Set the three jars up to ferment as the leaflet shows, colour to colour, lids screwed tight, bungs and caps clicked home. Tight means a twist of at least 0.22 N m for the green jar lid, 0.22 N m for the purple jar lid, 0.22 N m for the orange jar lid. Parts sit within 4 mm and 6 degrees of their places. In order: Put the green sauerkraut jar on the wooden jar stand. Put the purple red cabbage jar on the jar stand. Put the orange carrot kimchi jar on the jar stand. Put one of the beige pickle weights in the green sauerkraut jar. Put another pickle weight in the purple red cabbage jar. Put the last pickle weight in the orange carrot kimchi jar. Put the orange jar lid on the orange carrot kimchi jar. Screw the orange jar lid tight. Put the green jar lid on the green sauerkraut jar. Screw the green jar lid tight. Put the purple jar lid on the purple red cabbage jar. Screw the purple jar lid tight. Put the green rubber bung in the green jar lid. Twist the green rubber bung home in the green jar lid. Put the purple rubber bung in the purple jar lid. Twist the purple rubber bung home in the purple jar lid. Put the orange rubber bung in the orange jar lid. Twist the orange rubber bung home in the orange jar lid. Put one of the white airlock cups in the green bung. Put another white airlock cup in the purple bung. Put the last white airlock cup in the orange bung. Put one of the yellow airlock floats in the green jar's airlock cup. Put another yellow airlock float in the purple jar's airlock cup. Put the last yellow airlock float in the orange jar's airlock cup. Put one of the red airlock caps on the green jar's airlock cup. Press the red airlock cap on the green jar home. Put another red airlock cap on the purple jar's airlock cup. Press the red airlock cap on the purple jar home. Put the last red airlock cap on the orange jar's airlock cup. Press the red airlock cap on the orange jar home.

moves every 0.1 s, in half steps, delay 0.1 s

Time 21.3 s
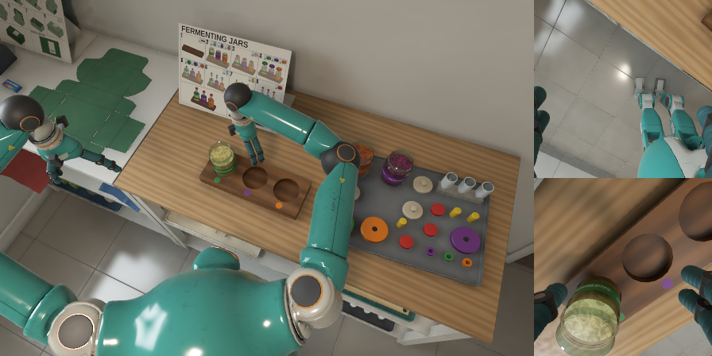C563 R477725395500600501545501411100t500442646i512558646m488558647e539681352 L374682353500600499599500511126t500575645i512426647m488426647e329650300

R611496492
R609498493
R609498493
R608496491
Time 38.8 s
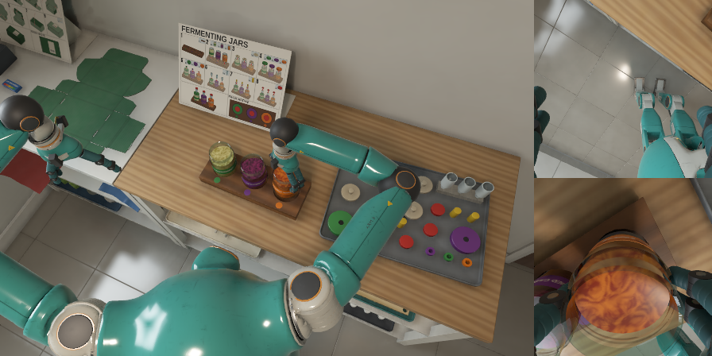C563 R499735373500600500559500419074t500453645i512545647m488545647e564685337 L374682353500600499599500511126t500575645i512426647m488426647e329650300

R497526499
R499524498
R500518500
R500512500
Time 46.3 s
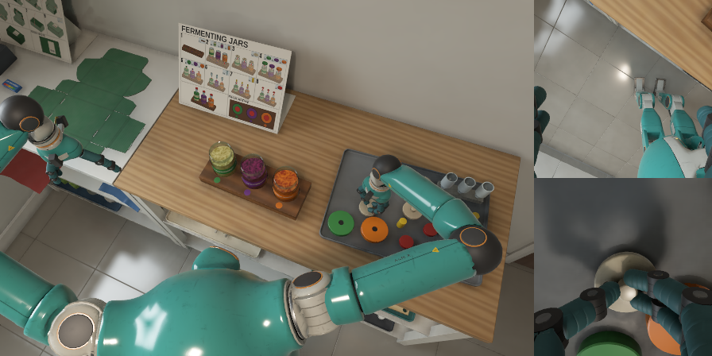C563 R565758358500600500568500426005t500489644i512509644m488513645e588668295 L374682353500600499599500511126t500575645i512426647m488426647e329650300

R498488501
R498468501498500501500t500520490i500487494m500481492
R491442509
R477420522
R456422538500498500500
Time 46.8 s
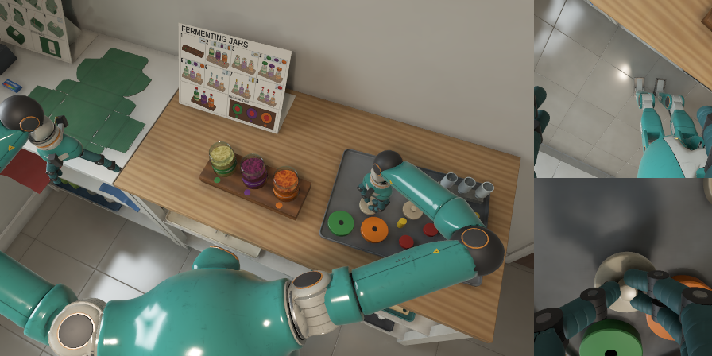C563 R563749360500600500568500426005t500490644i512509645m488513646e587665294 L374682352500600499599500511126t500575645i512426647m488426647e329650300

R435442555t500518491i500488495m500482492
R423462567t500517491i500489495
R419470571t500517492m500483493e471550593
R417474572t500516492i500490496
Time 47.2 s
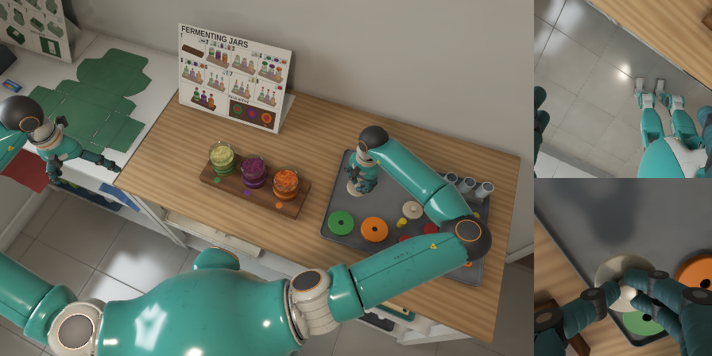C563 R549738372500600500568500427005t500489644i512509645m488513646e584675309 L374682353500600499599500511126t500575645i512426647m488426647e329650300

R414472571502498499500
R410476567
R410474562t500515493m500484494
R407474555i500491496
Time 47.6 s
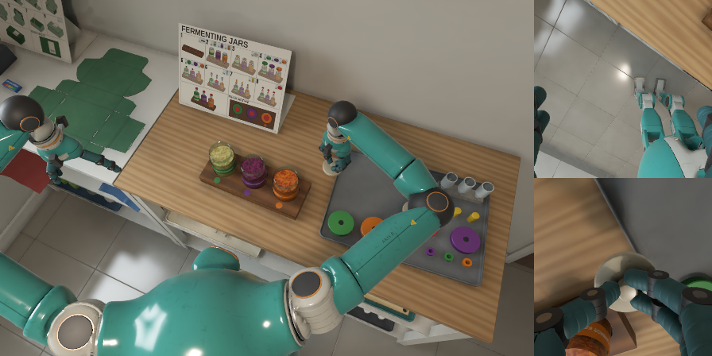C563 R531732387500600500569500427005t500489644i512509645m488513646e572681329 L374682353500600499599500511126t500575645i512426647m488426647e329650300

R403472548
R400472541t500514493m500485493
R396472533502498499500t500513494i500492497m500486494
R395472525i500493497
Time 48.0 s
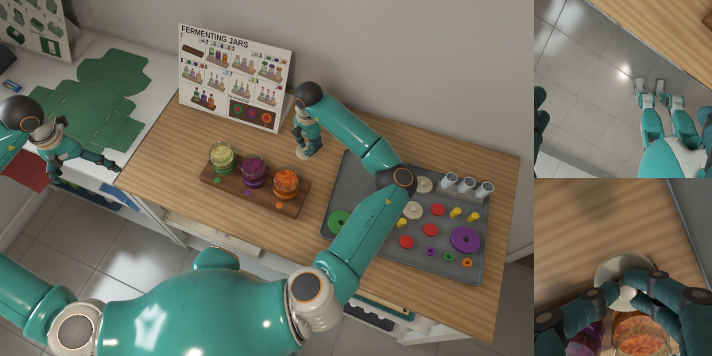C563 R510726397499600499569500427005t500489644i512509645m488513646e556682343 L374682353500600499599500511126t500575645i512426647m488426647e329650300

R390472516t500512494m500487494e419476545
R391474507e420466538
R393474502
R393474497
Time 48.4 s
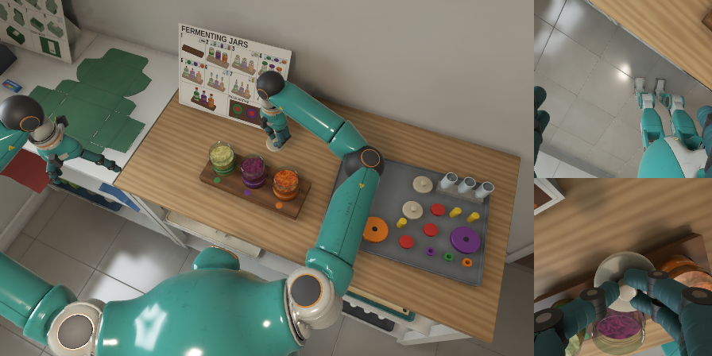C563 R486721400500600500569500428005t500489645i512509645m488513646e538677352 L374682353500600499599500511126t500575645i512426647m488426647e329650300

R391474494
R390474492500498500500t500514494i500492497m500486494e409472518
R390474492e408462510
R400486494t500515493i500491496m500485494
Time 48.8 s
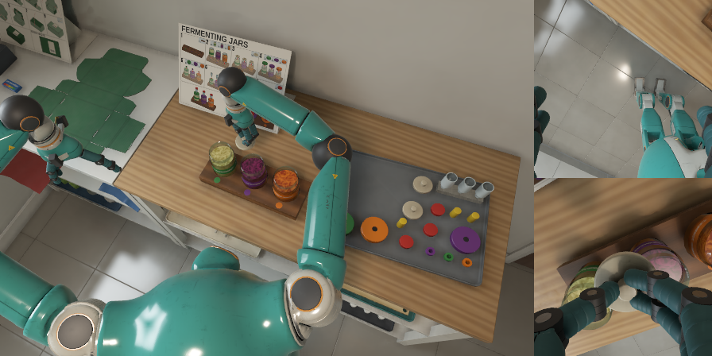C563 R463715399500600499570499428005t500489645i512509645m488513646e519671356 L374682353500600499599500511126t500575645i512426647m488426647e329650300

R419510496
R448532498t500514494i500492497m500486494
R478536499
R497528499t500513494i500493497
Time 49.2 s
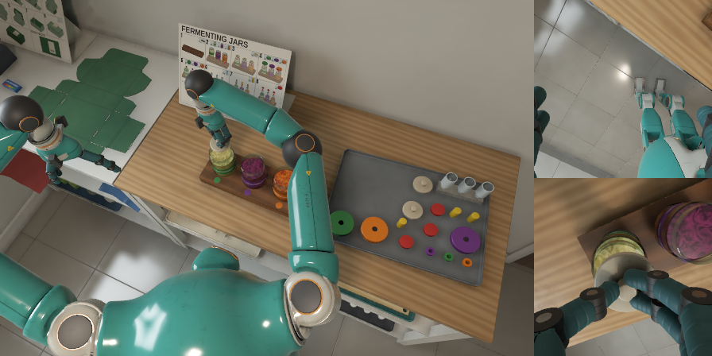C563 R448718398500600499570499428005t500489645i512509645m488513646e508673357 L374682353500600499599500511126t500575645i512426647m488426647e329650300

R502512499t500512495m500487495
hold
Rt500511495i500494497
R500500500m500488495
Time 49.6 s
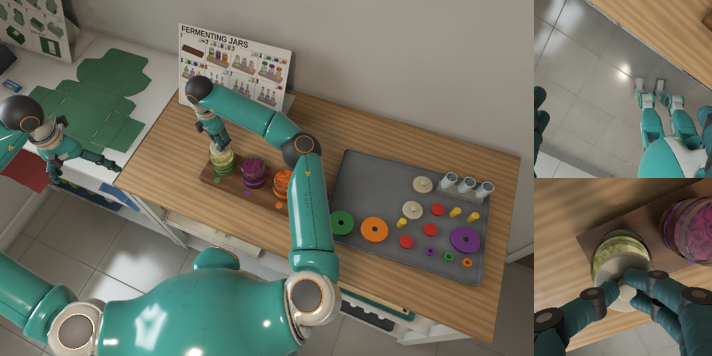C563 R448721398500600500570500428006t500489645i512509645m488513646e509674357 L374682352500600499599500511126t500575645i512426647m488426647e329650300

R498506501t500510496i500495498
R495518504
R494528505
R495536503
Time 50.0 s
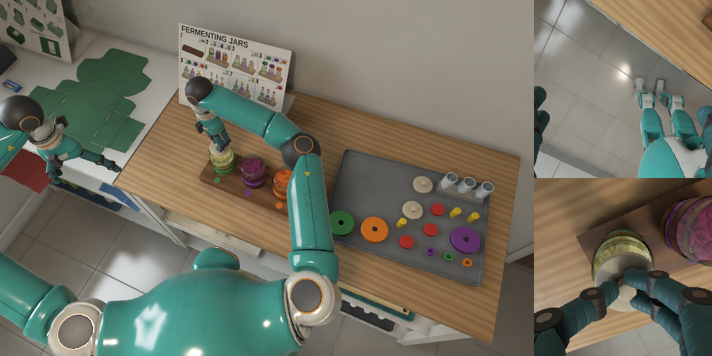C563 R447723399500600499570500428006t500488645i512509645m488513646e508675357 L374682352500600499599500511126t500575645i512426647m488426647e329650300

R498538501
R500534500
R500526500t500510496i500495498m500489496
R499520498
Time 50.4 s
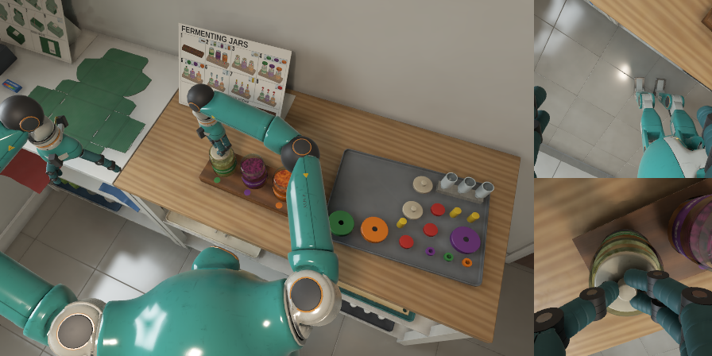C563 R447731399500600499570500428006t500488645i512509645m488513646e508679357 L374682353500600499599500511126t500575645i512426647m488426647e329650300

R500512500
Rt500509496i500496498
Rt500505498i500498499m500494498
R500500500t500501500i500499500m500499500
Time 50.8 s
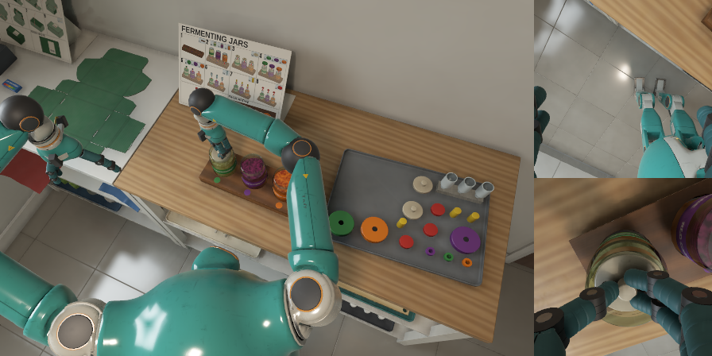C563 R447733399500600500570500428006t500488645i512509645m488513646e508680357 L374682353500600499599500511126t500575645i512426647m488426647e329650300

Rt500498500i500501500m500501500
Rt500497500i500503500m500503500
Ri500503500
hold
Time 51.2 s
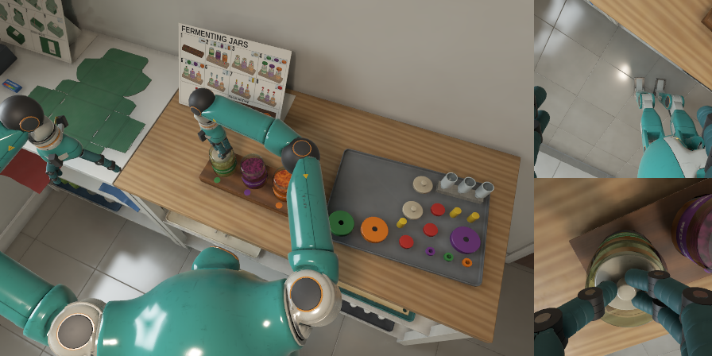C563 R447733399500600500570500428011t500486646i512511645m488516646e508680357 L374682353500600499599500511126t500575645i512426647m488426647e329650300

Rt500498500i500502501m500500499
Rt500498500i500503501m500499500
Rt500498500i500503501m500500501
Ri500503501m500500501
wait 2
R500480500
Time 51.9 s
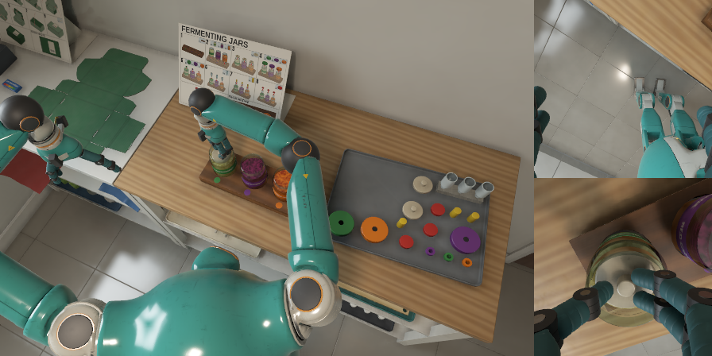C563 R447733399500600500570500428016t500483645i512516647m488516647e508680357 L374682353500600499599500511126t500575645i512426647m488426647e329650300

R504460498502500499500t500496500i500504500m500504500
R522442496t500494500i500507500m500506500
R546440494500502500500t500494500
R575462491500504500500
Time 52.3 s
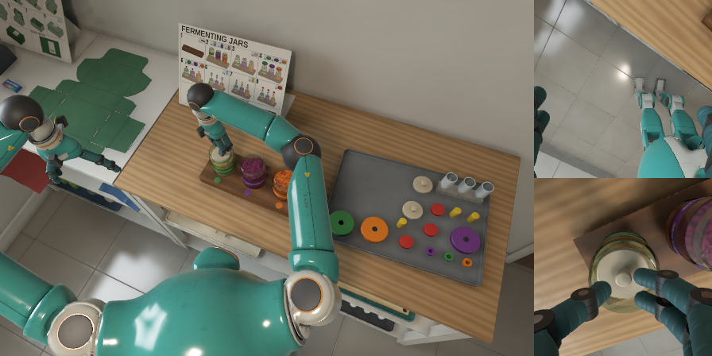C563 R450724398500600501570500428024t500479646i512520647m488520647e513674357 L374682352500600499599500511126t500575645i512426647m488426647e329650300

R596494488500504500500
R607510487498506501500
R609510486498506501500
R608510485499504498500
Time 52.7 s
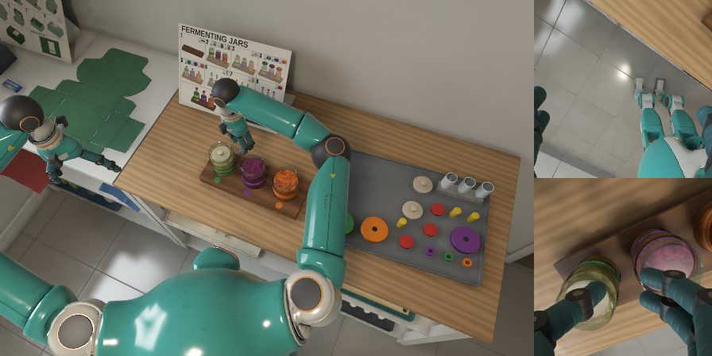C563 R470722396499600501567501426029t500476646i512523647m488522647e534675353 L374682353500600499599500511126t500575645i512426647m488426647e329650300

R606512485499504498500
R606512485498504501500
R608510485498504501500
R606510481499504498500
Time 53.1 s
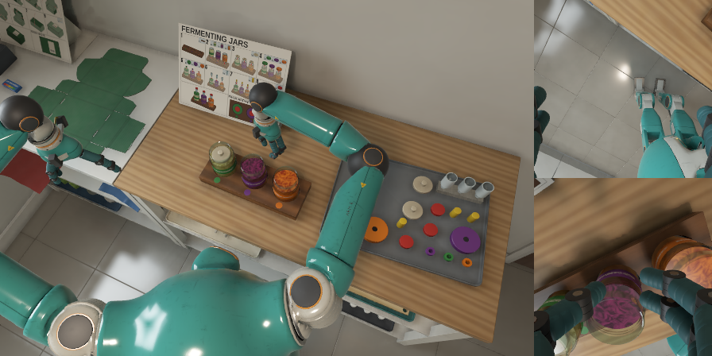C563 R493724392499600501565501424029t500476646i512523647m488522647e553676345 L374682353500600499599500511126t500575645i512426647m488426647e329650300

R605510479499506498500
R604512477498506501500
R603510476498504501500
R604510473500504500500
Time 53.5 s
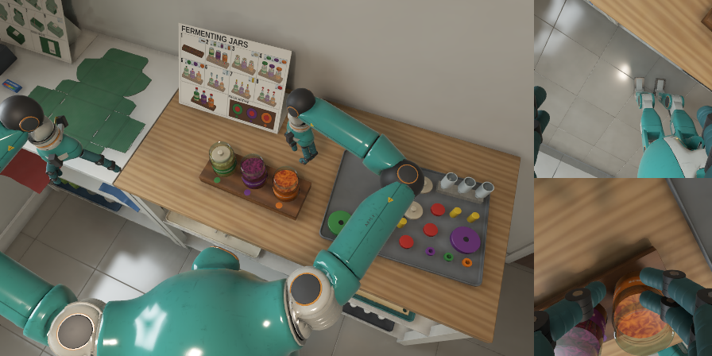C563 R516727388500600500562501421029t500476646i512523647m488522647e569675332 L374682353500600499599500511126t500575645i512426647m488426647e329650300

R604512471500504500500
R604512467500506500500
R601510466500506500500
R602510463
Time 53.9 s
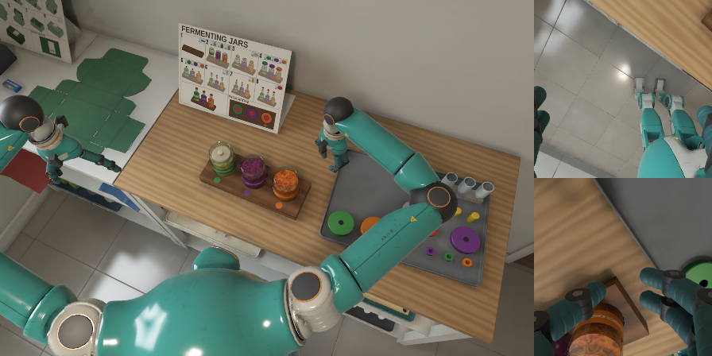C563 R538729381500600501559501419029t500476646i512523647m488522647e580672316 L374682353500600499599500511126t500575645i512426647m488426647e329650300

R601512461497504499500
R598510458498506501500
R597510457500506500500
R599510456500504500500
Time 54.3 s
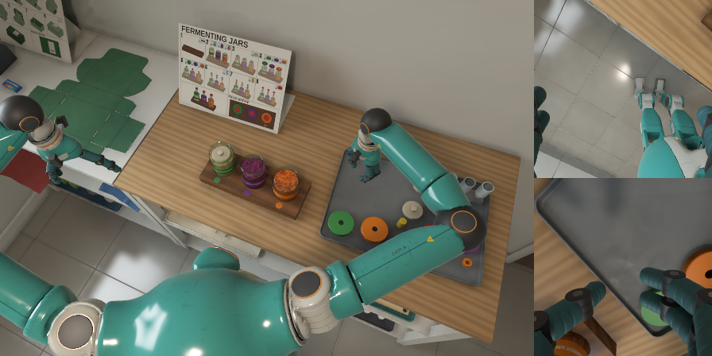C563 R560731372500600500556501417029t500476646i512523647m488522647e586666300 L374682353500600499599500511126t500575645i512426647m488426647e329650300

R599512456500504500500
R598512454500506500500
R598512454500506500500
R594516456500504500500
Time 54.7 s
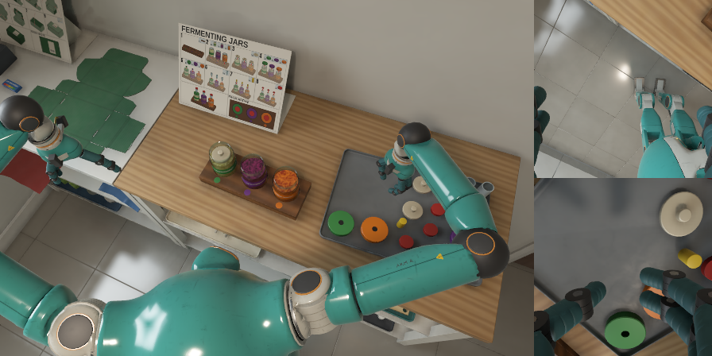C563 R581733362500600500553500415029t500476646i512523647m488522647e587659288 L374682353500600499599500511126t500575645i512426647m488426647e329650300

R590528457500504500500
R571546467500504500500
R547558478499504498500
R522554490
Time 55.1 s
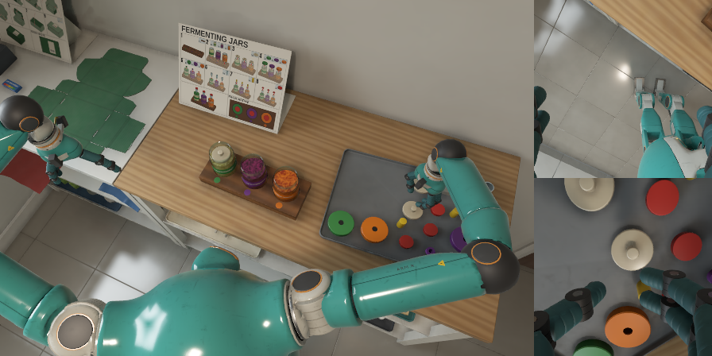C563 R598741354499600500550501414029t500476646i512523647m488522647e587658285 L374682352500600499599500511126t500575645i512426647m488426647e329650300

R507538497500502500500
R502518499
R500506500
hold
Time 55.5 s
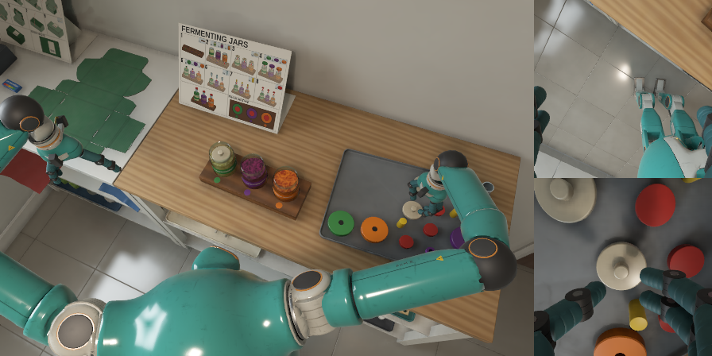C563 R600748353500600500550500413029t500476646i512523647m488522647e587659286 L374682353500600499599500511126t500575645i512426647m488426647e329650300

hold
R499514503i500499500m500499500
R500528504t500505499i500496499m500495499
R502538504t500502500i500498500m500498500
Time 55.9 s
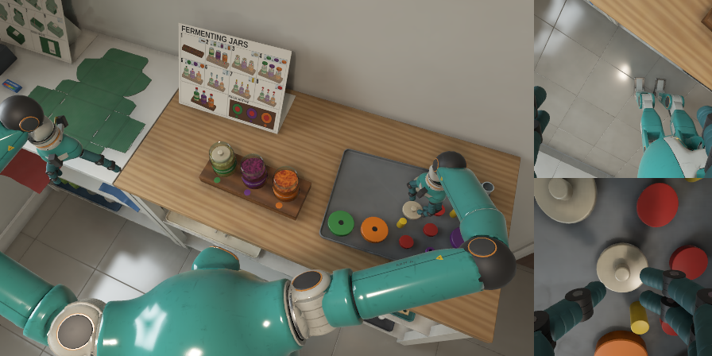C563 R600751354500600500549500413028t500477645i512522647m488521647e587661287 L374682352500600499599500511126t500575645i512426647m488426647e329650300

R501538502t500507498i500495498m500494498
R498532501t500499500i500500501m500501500
R498522501
R500510500t500497501i500502501
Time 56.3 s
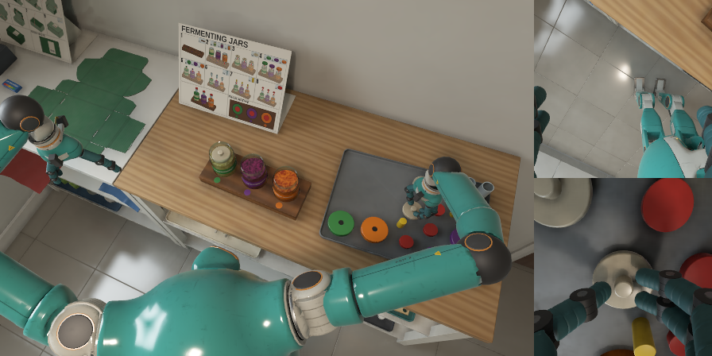C563 R599757354500600500549500413023t500480645i512520647m488519646e588663290 L374682353500600499599500511126t500575645i512426647m488426647e329650300

hold
Rt500503501i500495500m500496501
R500502500t500504500m500496500
Rt500505500i500495500m500495500
Rt500505500i500495500m500494500
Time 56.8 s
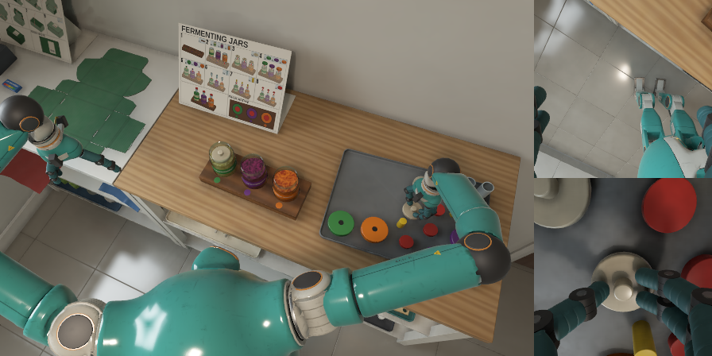C563 R600758354500600500549500413019t500481646i512517647m488517647e588663290 L374682352500600499599500511126t500575645i512426647m488426647e329650300

Rt500505500i500495500
Rt500501500i500499500m500499500
Rt500513494i500491496m500491496
Rt500523487i500483491m500482491
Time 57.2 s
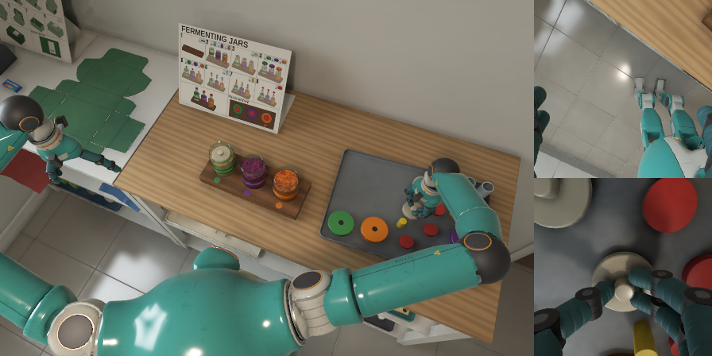C563 R600758354500600500549500413012t500484646i512513647m488514647e588663290 L374682353500600499599500511126t500575645i512426647m488426647e329650300

Rt500525486i500481491m500480490
Rt500519490i500488495m500482492
Rt500521489i500488495m500481491
Rt500522488i500487494m500480490
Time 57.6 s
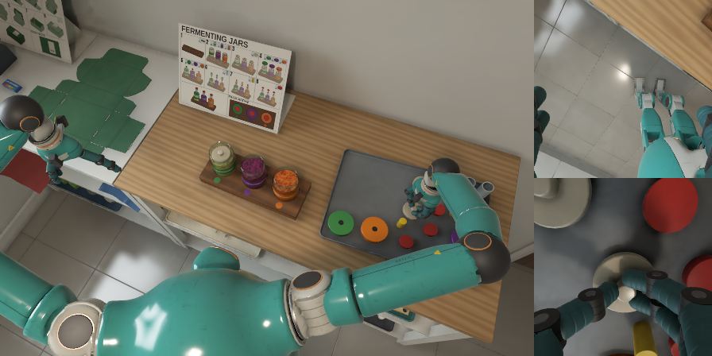C563 R600758354500600500550500413005t500488644i512507644m488512646e588663290 L374682353500600499599500511126t500575645i512426647m488426647e329650300

Rm500479490
R500496500t500523488
R500478500i500486494
R496456502t500523487m500478489
R478430510i500486493
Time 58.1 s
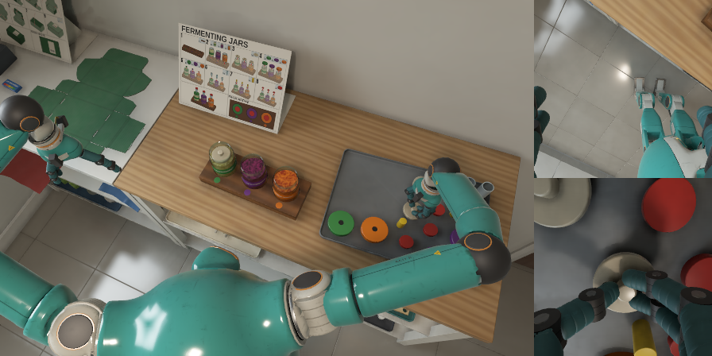C563 R600755354500600500549500413004t500489644i512508644m488512646e587662288 L374682353500600499599500511126t500575645i512426647m488426647e329650300

R458418520499498498500t500522488m500478490
R433430532499496498500t500521489i500487494m500479490
R412452539
R401468544500498500500
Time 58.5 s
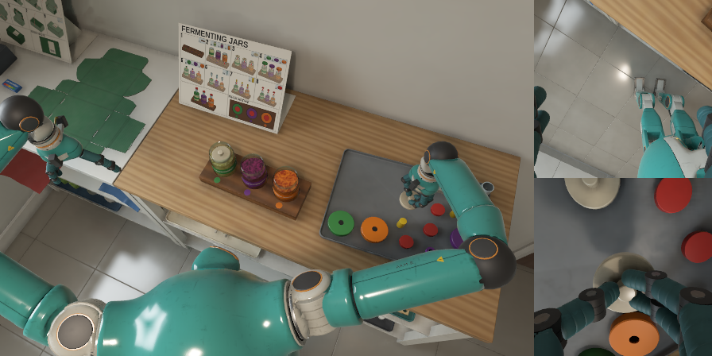C563 R588740359501600500551500414004t500489644i512507644m488512646e587660289 L374682352500600499599500511126t500575645i512426647m488426647e329650300

R400474547500498500500t500520490i500489495m500480491
R400474545500496500500e495528555
R397474544t500519490e491526560
R396474542500498500500e484520565
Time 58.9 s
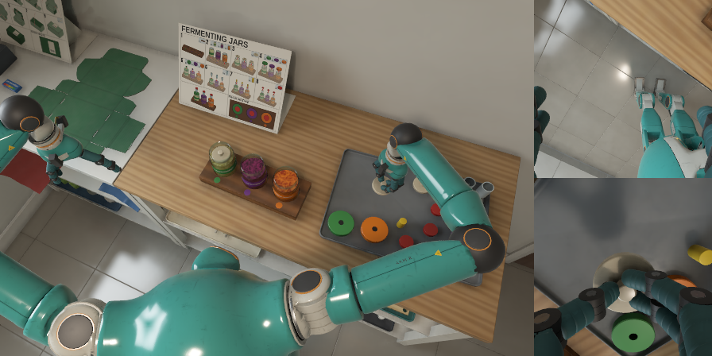C563 R567734369501600500553500415004t500489644i512507644m488513646e586665299 L374682352500600499599500511126t500575645i512426647m488426647e329650300

R394478539498498501500t500518491i500490495e480524569
R395472536501496502500
R395476530
R393474526500498500500
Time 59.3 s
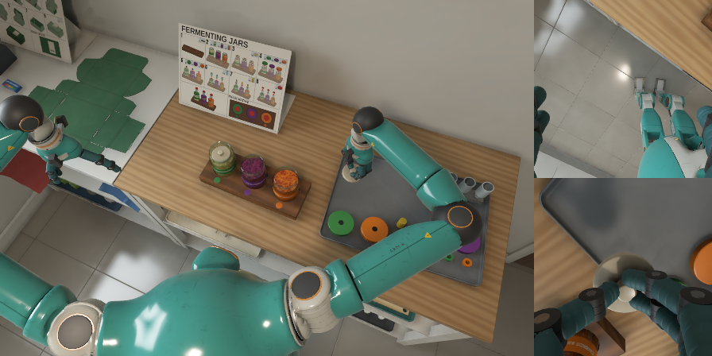C563 R545729377500600500554500416004t500489644i512507644m488512646e581670314 L374682353500600499599500511126t500575645i512426647m488426647e329650300

R392474524500498500500
R392474520500496500500
R392474515t500517492i500491496m500481492
R391474512500498500500
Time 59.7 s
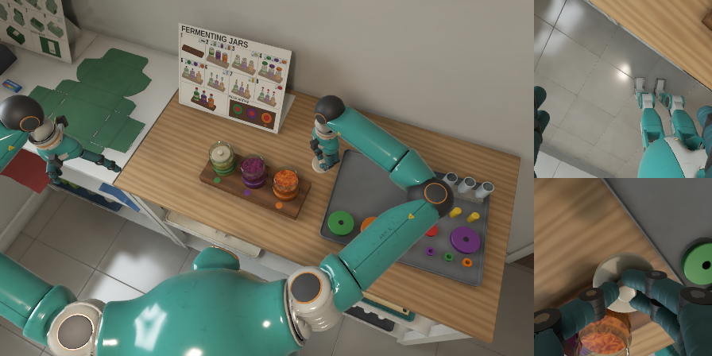C563 R521723382500600500556500417004t500488644i512507644m488512646e570673330 L374682353500600499599500511126t500575645i512426647m488426647e329650300

R390476510500498500500e434494562
R388476506500496500500
R390474505
R389474504t500516493i500492497m500483492
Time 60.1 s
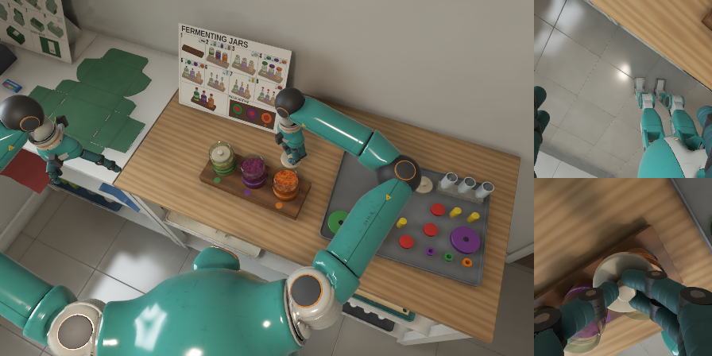C563 R497718384500600500557500418005t500488644i512507644m488512646e555672343 L374682353500600499599500511126t500575645i512426647m488426647e329650300

R392480505503498501500
R409500503t500515493i500493497
R431524504500498500500m500484493
R461536503t500513494i500494497m500485493
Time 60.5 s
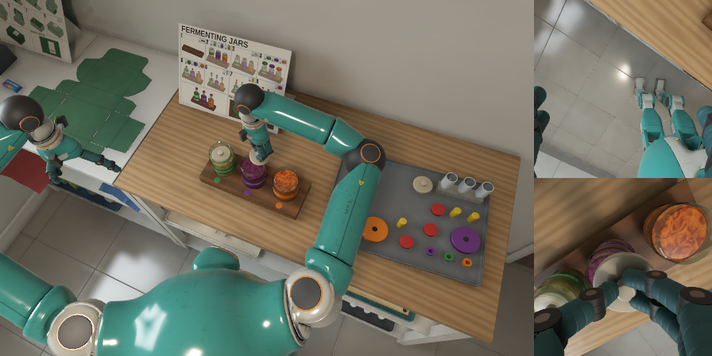C563 R476716385500600500558500419005t500488644i512507645m488512646e539672351 L374682353500600499599500511126t500575645i512426647m488426647e329650300

R487534501
R500520500t500512494i500495497
Ri500495498m500486494
hold
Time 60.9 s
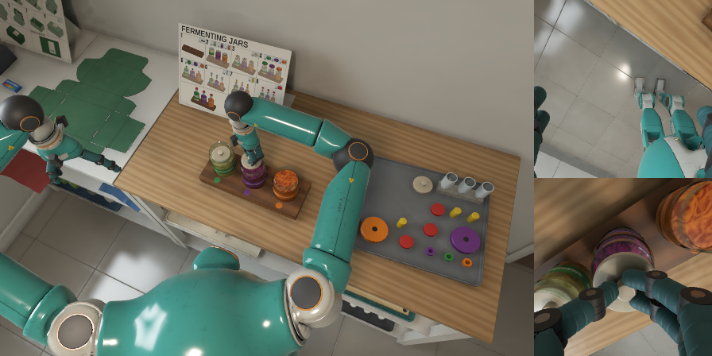C563 R473722385500600500559500419005t500488644i512508644m488512646e538675352 L374682353500600499599500511126t500575645i512426647m488426647e329650300

Rt500513494i500494498m500485493
R500502500
R499510503t500515494i500492497m500483493
R497522504
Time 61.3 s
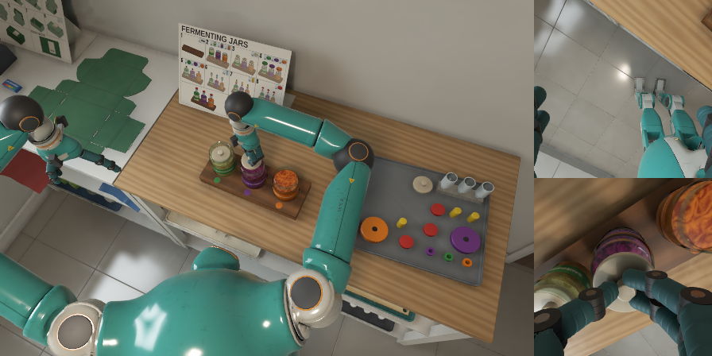C563 R473722385500600500559500419005t500488644i512508645m488512646e538675352 L374682353500600499599500511126t500575645i512426647m488426647e329650300

R497532504
R498536501t500513494i500494497m500485493
R500534500t500511495i500495498m500487494
R500528500t500509496i500497499m500488495
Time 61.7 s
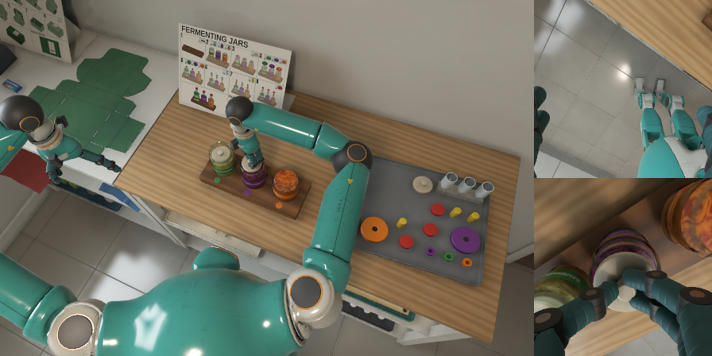C563 R473729386500600500559500419005t500488645i512508645m488513646e538679352 L374682353500600499599500511126t500575645i512426647m488426647e329650300

R500520500t500508496m500489495
R500514500t500508497i500498499m500490496
R500508500t500508497
Rt500506498m500492497
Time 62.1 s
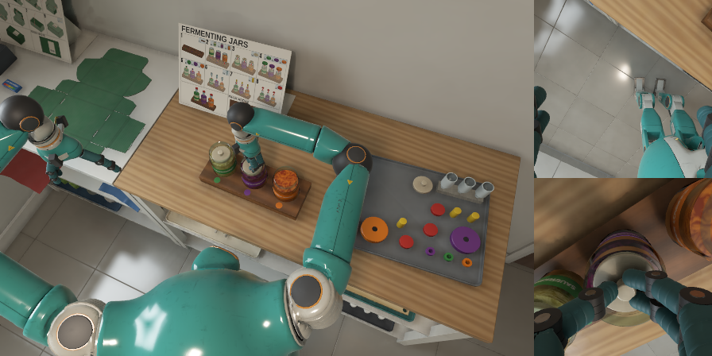C563 R473734386500600500559500419006t500487645i512508645m488513646e538681352 L374682353500600499599500511126t500575645i512426647m488426647e329650300

Rt500502499i500499500m500497499
Rt500499500i500501500m500501500
Rt500498500i500502500m500502500
Rt500497500i500504500m500503500
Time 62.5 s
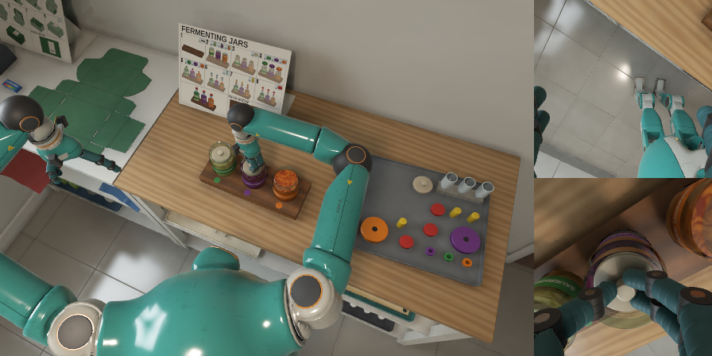C563 R473734386500600500559500419008t500486645i512508645m488514647e538681352 L374682353500600499599500511126t500575645i512426647m488426647e329650300

Ri500503500
hold
Ri500503501
Ri500504501
Rt500499500i500504501
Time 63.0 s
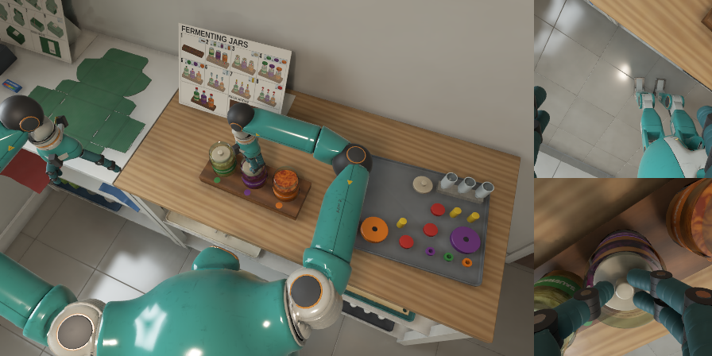C563 R473734386500600500559500419014t500483645i512513646m488516647e538680352 L374682353500600499599500511126t500575645i512426647m488426647e329650300

Ri500503501
hold
hold
R500480500i500501500
R504460500t500496500i500505500m500504500
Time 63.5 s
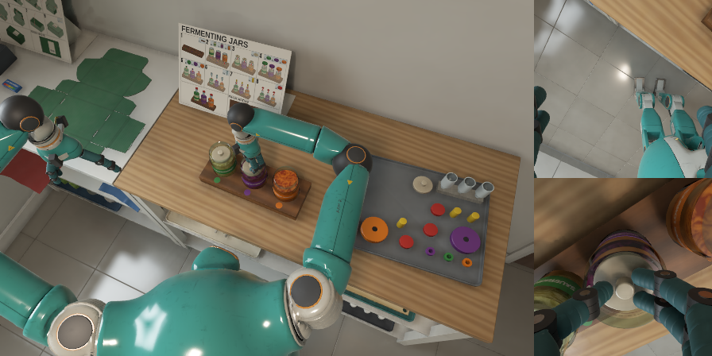C563 R473732386500600500559500419017t500483645i512516647m488516647e538680352 L374682353500600499599500511126t500575645i512426647m488426647e329650300

R524442500500502500500t500494500i500507500m500506500
R549440497500504500500
R577464495500506500500
R599496493498506501500
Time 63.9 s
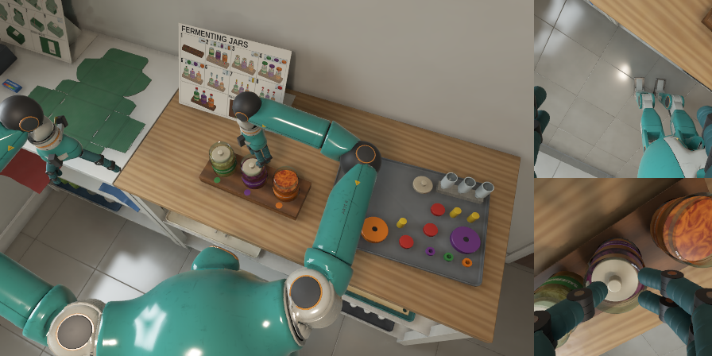C563 R482721385500600501556500417028t500477645i512522647m488522647e546674348 L374682352500600499599500511126t500575645i512426647m488426647e329650300

R609512493498506501500
R610512495500508500500
R609512493500508500500
R609512493500506500500
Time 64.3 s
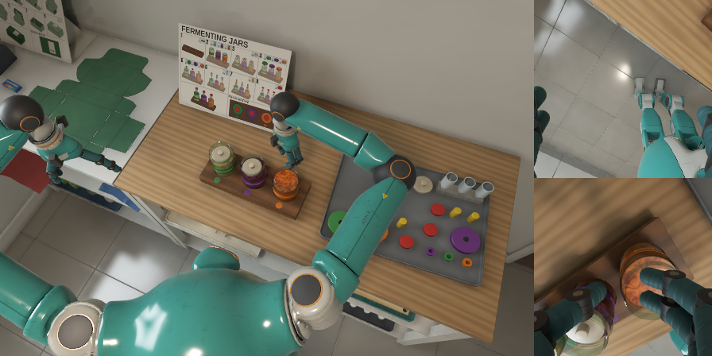C563 R506724384500600500552501415029t500477645i512523647m488522647e563675337 L374682353500600499599500511126t500575645i512426647m488426647e329650300

R609512493500506500500
R608512494499508498500e553486440
R608512494499508498500e545484441
R608512495500506500500e541486441
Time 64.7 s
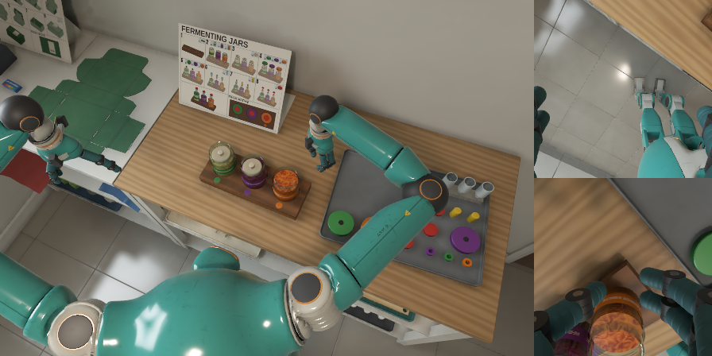C563 R530727382500600500547500412029t500477645i512523647m488522647e575672324 L374682353500600499599500511126t500575645i512426647m488426647e329650300

R610510495500506500500
R609514493498508501500
R610512495500508500500
R610512495500506500500
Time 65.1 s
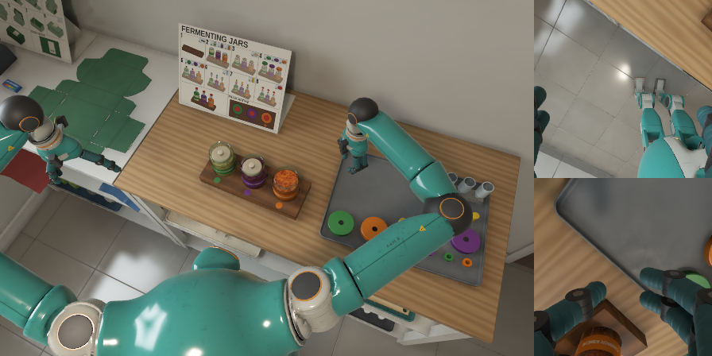C563 R553729381500600500543500410029t500477645i512523647m488522647e582670312 L374682352500600499599500511126t500575645i512426647m488426647e329650300

R609512493500506500500
R609512493500508500500
R610512495502508499500
R608512495499506498500
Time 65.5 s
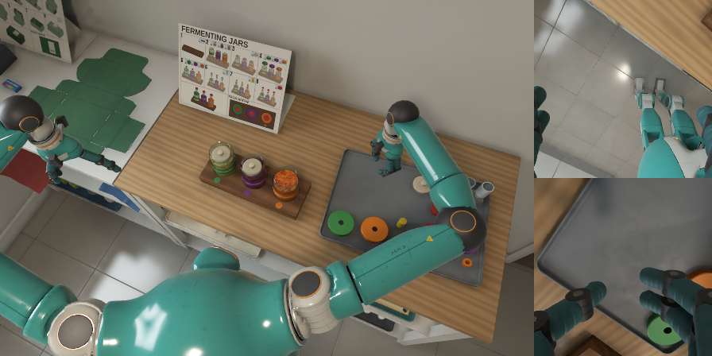C563 R577732379499600500538500408029t500477645i512523647m488522647e585669305 L374682352500600499599500511126t500575645i512426647m488426647e329650300

R610512495499506498500
R608512494500508500500
R606518494502508499500
R599528495501506497500
